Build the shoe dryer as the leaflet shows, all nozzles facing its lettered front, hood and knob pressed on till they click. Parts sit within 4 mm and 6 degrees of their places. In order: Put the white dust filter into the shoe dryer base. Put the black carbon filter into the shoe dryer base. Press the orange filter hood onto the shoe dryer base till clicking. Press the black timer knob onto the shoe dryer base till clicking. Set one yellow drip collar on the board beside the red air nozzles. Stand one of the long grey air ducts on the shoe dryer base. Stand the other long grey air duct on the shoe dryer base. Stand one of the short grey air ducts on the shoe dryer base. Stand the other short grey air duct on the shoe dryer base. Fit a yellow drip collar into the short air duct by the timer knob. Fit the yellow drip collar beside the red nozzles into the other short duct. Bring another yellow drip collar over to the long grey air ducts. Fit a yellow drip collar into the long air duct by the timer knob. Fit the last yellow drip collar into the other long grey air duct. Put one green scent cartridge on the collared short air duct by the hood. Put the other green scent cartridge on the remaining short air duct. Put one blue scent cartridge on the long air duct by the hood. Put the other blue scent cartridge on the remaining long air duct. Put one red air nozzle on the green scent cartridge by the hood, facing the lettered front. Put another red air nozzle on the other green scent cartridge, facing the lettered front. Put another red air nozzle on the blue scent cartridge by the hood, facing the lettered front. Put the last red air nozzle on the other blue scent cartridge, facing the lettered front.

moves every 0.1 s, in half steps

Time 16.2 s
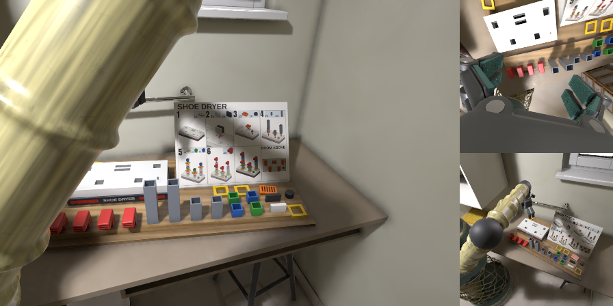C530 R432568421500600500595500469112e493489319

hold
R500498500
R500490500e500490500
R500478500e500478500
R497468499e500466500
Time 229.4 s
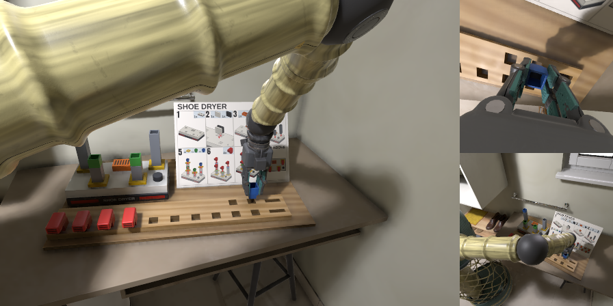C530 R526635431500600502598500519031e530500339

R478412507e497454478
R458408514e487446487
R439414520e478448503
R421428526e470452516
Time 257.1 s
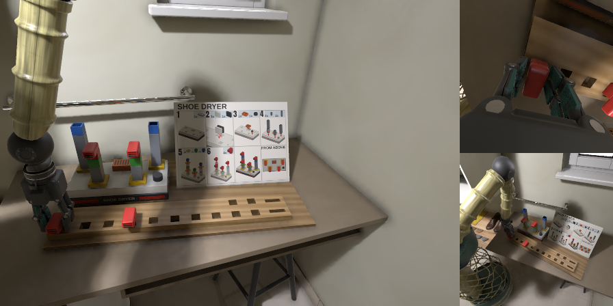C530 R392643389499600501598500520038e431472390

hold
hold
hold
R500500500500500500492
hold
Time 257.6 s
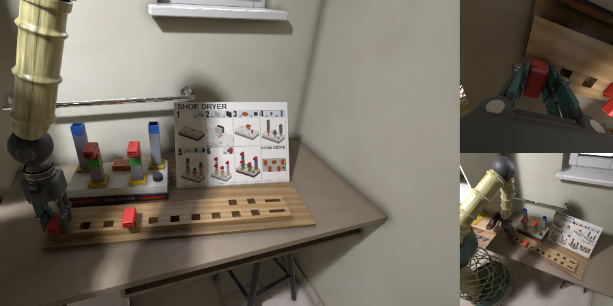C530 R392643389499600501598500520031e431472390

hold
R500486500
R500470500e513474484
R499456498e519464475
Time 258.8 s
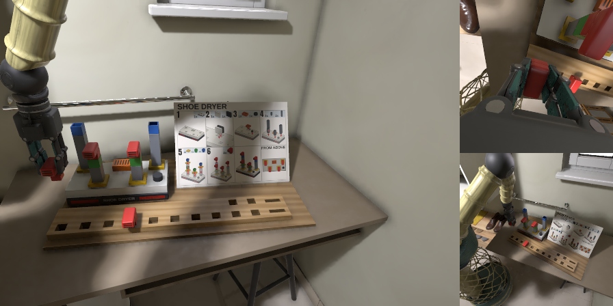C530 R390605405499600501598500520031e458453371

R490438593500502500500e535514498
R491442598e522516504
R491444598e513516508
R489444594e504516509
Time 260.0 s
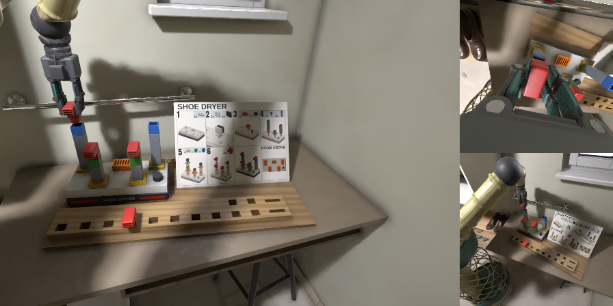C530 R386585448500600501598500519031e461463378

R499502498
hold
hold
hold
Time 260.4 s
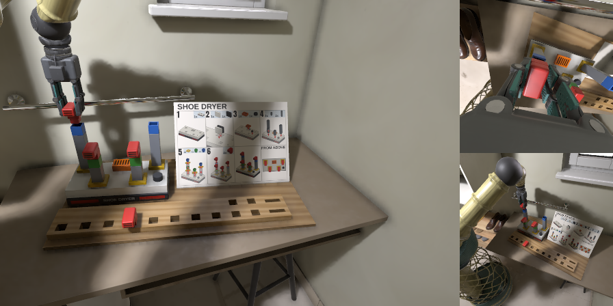C530 R386585447499600501598500519031e461463378

R499502498501500502500
R501504497
R501508497
R500508500
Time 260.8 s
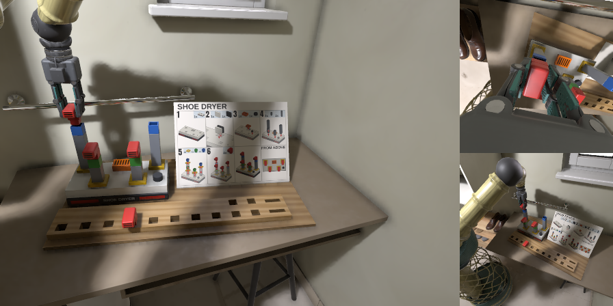C530 R386586447499600501598501519031e461463378

R498510501
R500510500
R499510498
R499510498
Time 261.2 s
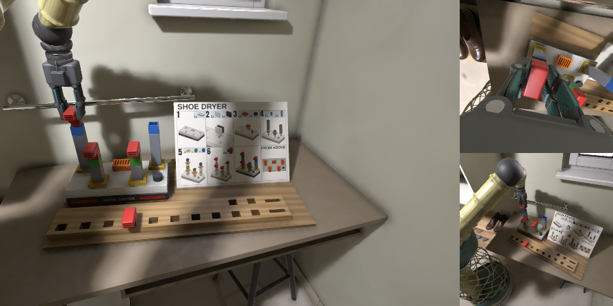C530 R386589447499600501598501519031e461464378

R500510500502500499500
R500510500
R500510500
R500510500500500500510e503510505
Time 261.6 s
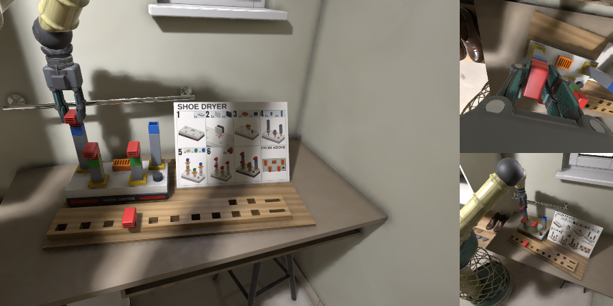C530 R386591447499600502598500519031e460464379

R500506500500500500508
hold
hold
hold
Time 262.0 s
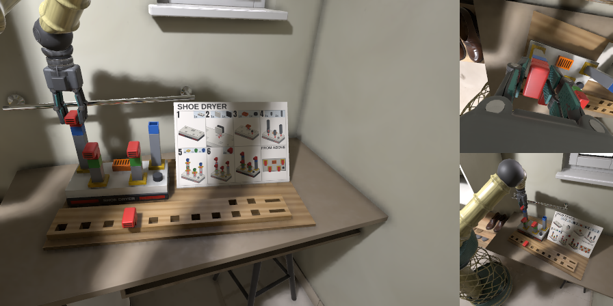C530 R386592447499600502598500519040e460466380

hold
hold
R500482500
R499464498
R499444498
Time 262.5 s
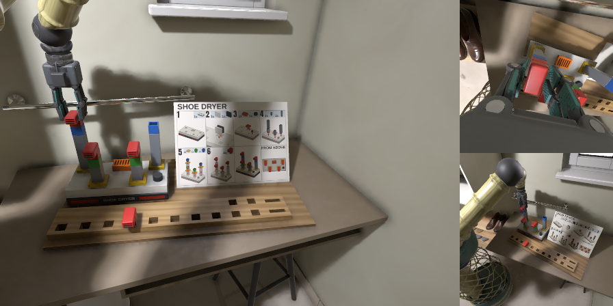C530 R387588447499600502598500519040e461463378

R501434497500500500505e515476476
R507422493e524470467
R519424482e530466458
R538452463
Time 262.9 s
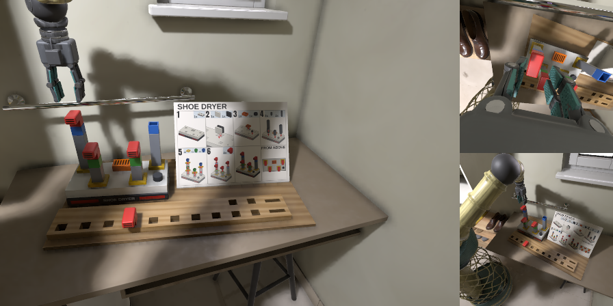C530 R389572445499600502598500519045e465456371

R554492447
R562532441e553494467
R565558439e551506475
R563570440497500499500e544510480
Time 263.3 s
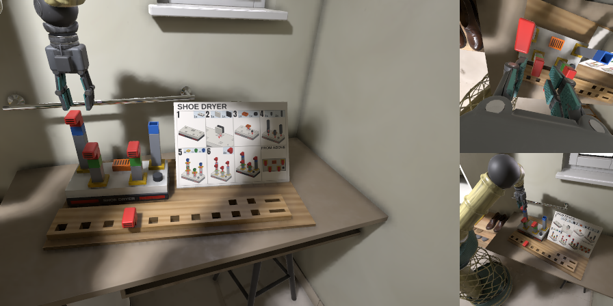C530 R400575434499600502598500519045e476454362

R562570441e539512483
R561570440e539512486
R561572440e536512485
R562572441e533514488
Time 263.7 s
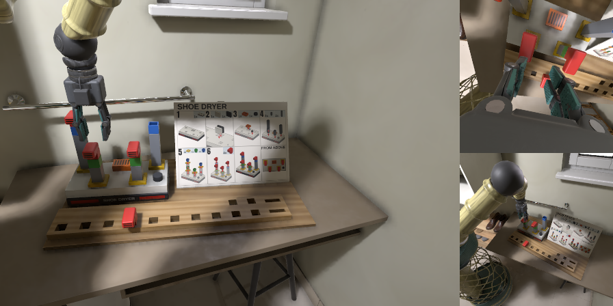C530 R415593420499600502598501519045e485457359

R562572441e529516490
R560574443e527518494
R557576445e523522502
R554580447499500498500e517526510
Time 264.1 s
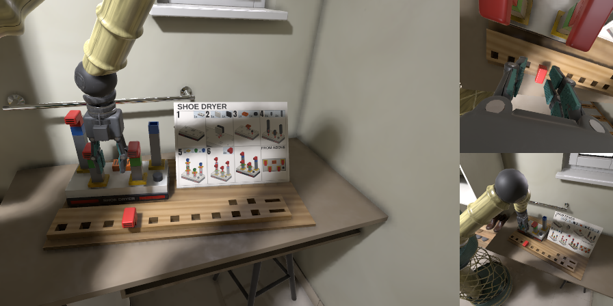C530 R429610407499600502598501519045e491461357

R548584453e508530519
R536582464e500534529
R525574476e495536535
R514556488e492530532
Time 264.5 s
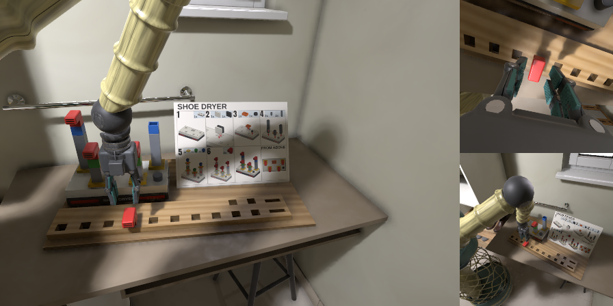C530 R437626400499600501598500519045e492469363

R505540497e492524524
R502522499
R500510500
hold
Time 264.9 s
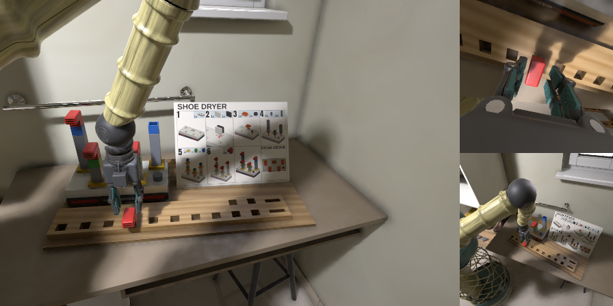C530 R438634399500600501598500519045e491472367

hold
hold
R499514498
R499526498
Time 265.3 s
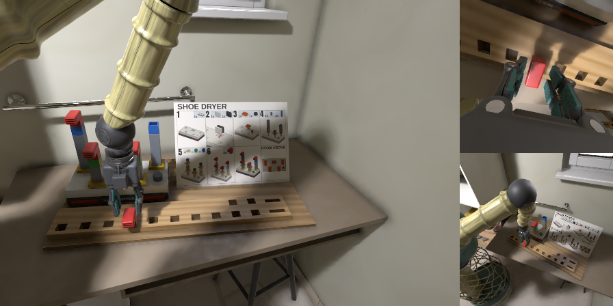C530 R438635399500600501598500519045e491473368

R500534500
R498534501
R499528498
R500520500
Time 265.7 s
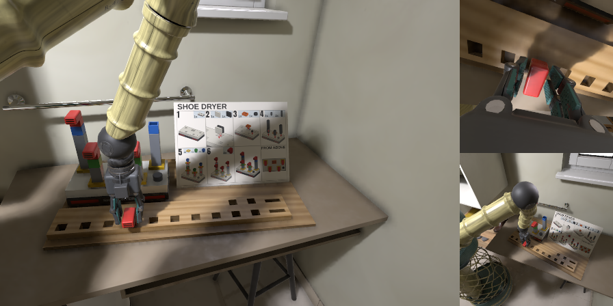C530 R438642399500600501598500519045e489478372

R500510500e507512503
hold
hold
R500498500500500500482
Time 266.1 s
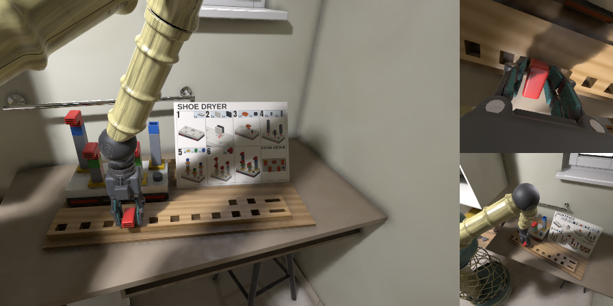C530 R438643399499600501598500519044e490480373

hold
hold
hold
hold
R498500501500500500492
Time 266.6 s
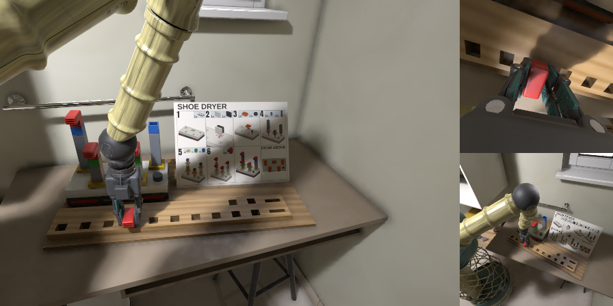C530 R438643399499600501598500519032e490480372

hold
hold
hold
R499486498
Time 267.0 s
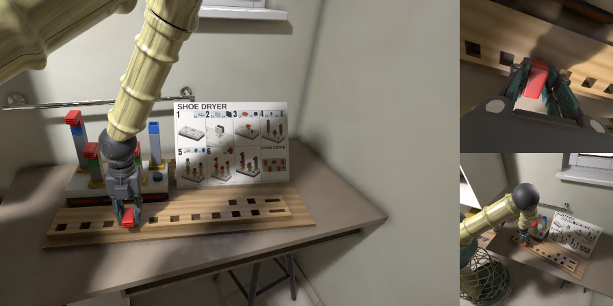C530 R438643399499600501598500519031e490480373

R499472498
R499458498
R500446500
R500426500e515448451
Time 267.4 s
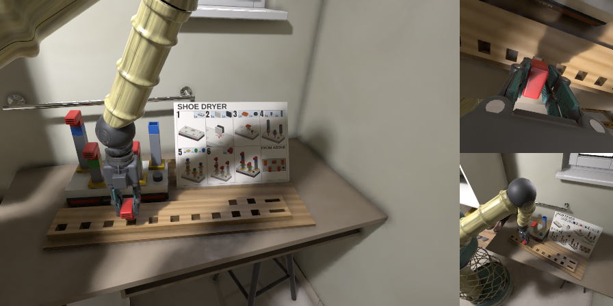C530 R438633399500600501598500519031e490473368

R498406501e524444436
R498394501e527440426
R499392506e526446424
R501394523e527458429
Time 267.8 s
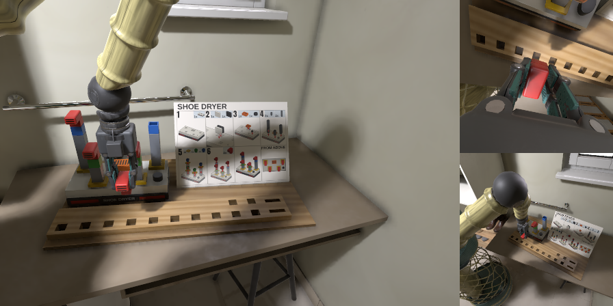C530 R438609400500600502598500519031e496459352

R504402541e524472443
R506414563e517486464
R506428580e508500490
R507442596e501510512
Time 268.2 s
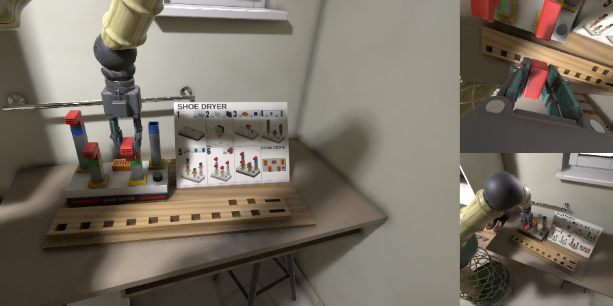C530 R439591414500600501598500519031e499456344

R507456604e493516526
R508468605e487520538
R508474605e485522542
R509474607e481524544
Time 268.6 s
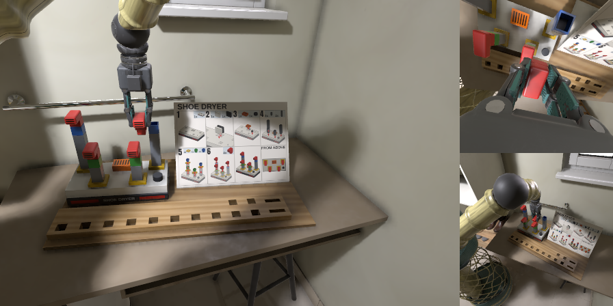C530 R441584437499600500598501519031e497460351

R508476605e477526544
R508484594502502499500e479526543
R508496579e480526542
R504512553e487522531
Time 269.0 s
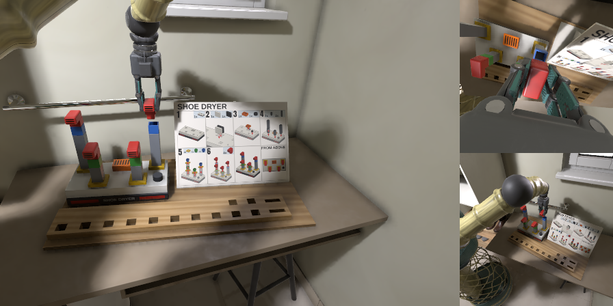C530 R443581456499600500598500518031e493466361

R502524525
R500520507
R500510500
hold
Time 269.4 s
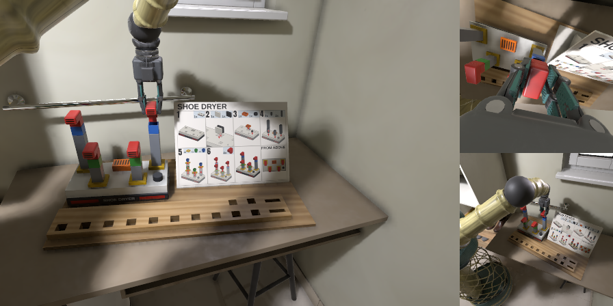C530 R443585458500600501598500518031e491469364

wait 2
R500502500
R501504497503500501500
R501506497
R501506497
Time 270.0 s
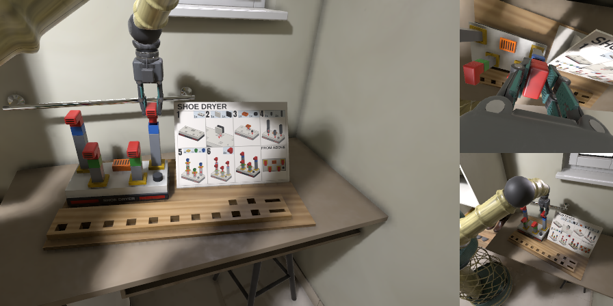C530 R443586458499600502598500518031e492469364

R500510500
R498510501
R498510501
R499510498
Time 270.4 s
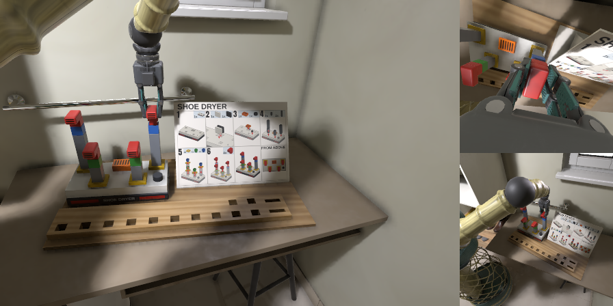C530 R443588458499600502598500518031e492470365

R499510498
R498508501
R498510501
R500510500
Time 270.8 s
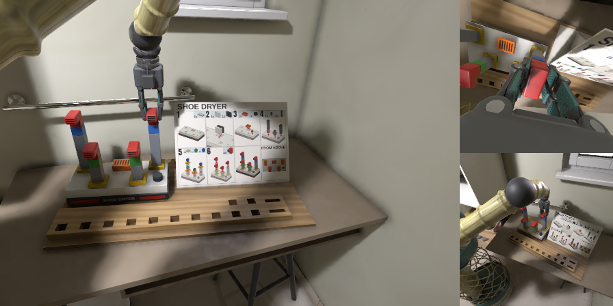C530 R443591458499600502598500518031e491471365

R499508498500500500510
R499504498500500500508
hold
hold
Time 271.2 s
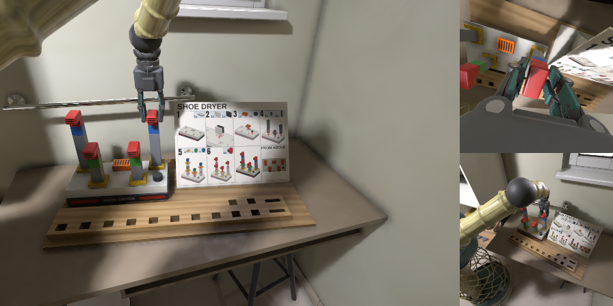C530 R443592458499600502598500518040e491471366

hold
hold
R500482500e507498493
R500462500
R499444498
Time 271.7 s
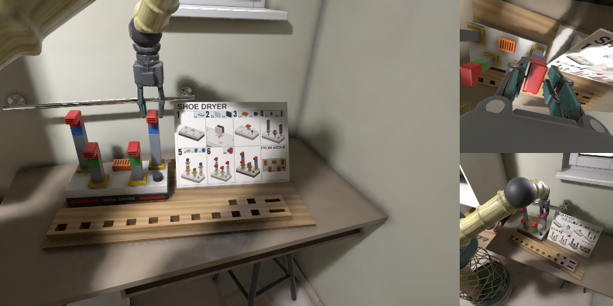C530 R443587458499600502598500518040e492470364

R500430493
R504424471e515462454
R509426448e525460440
R512446436e526464439
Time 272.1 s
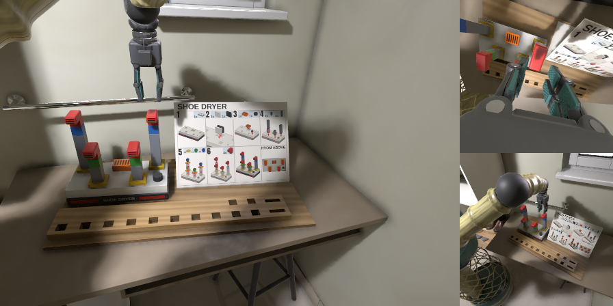C530 R445571450500600503598500518040e495462354

R511470437e525472447
R508488451
R504496471
R503498486
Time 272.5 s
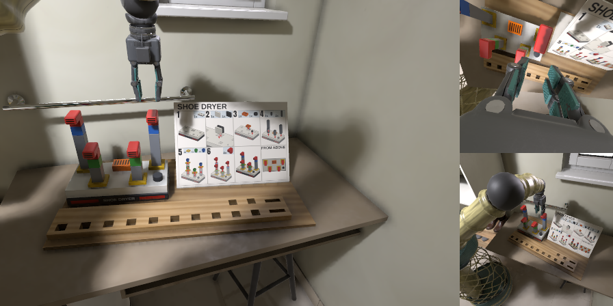C530 R447568441500600503598500518040e499457345

hold
R497500499
hold
hold
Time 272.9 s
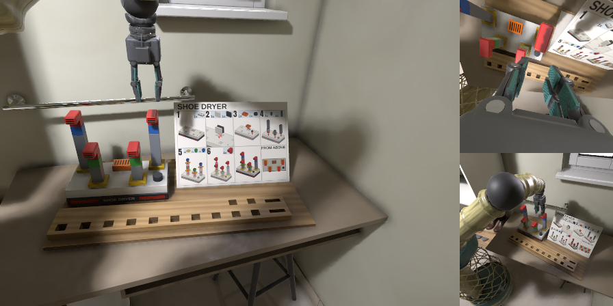C530 R446568441500600502598500518040e499457345

hold
hold
hold
hold
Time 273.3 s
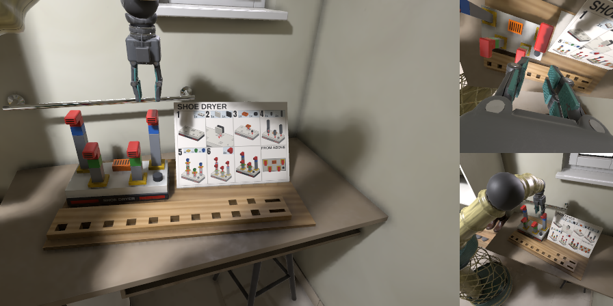C530 R446568441500600502598500518040e499457345

hold
hold
hold
hold
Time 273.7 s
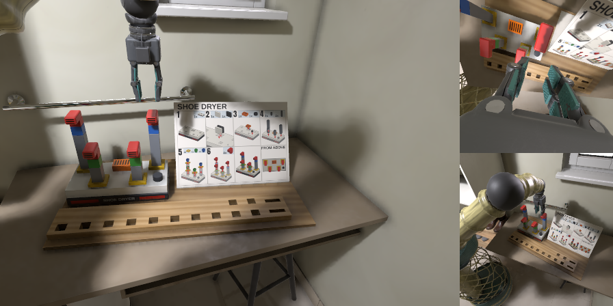C530 R446568441500600502598500518040e499457345

done
